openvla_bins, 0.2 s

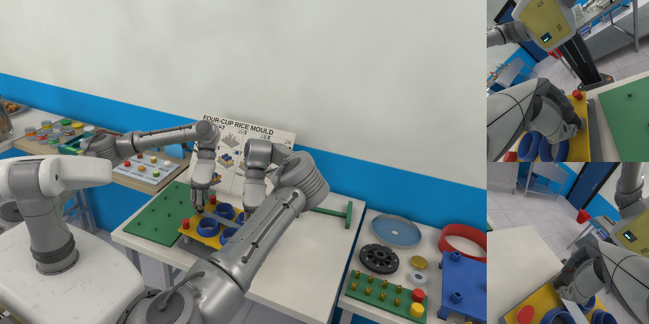R 43 198 1130, -3 85 52, -10 51 -85, 26, tips 15 29 134, 26 71 136, 6 70 135, -11 47 60. L -149 135 1226, -2 86 51, 10 -51 86, 26, tips 15 -29 134, 26 -70 135, 6 -71 135, -11 -47 60. Base. Camera 893, 3 -85 -52

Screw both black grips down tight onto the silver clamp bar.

128 128 128 128 128 128 27 127 123 129 128 131 129 128 130 129 128 128 128 128 128 128 128 128 128 28 127 133 129 128 126 129 128 126 129 128 128 128 128 128 128
